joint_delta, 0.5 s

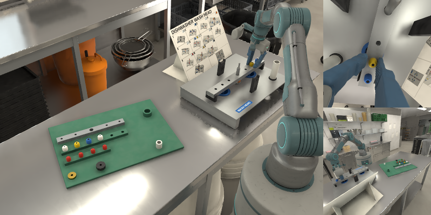R joints 27 52 67 5 57 40, 674 -312 126, 10 4 -99, 94 33 11, 26. Torso joints 278. Base. Camera -457 710 1041, 70 -32 -64, -42 -91 1

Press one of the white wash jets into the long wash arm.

R498492492498516504507 B500500500
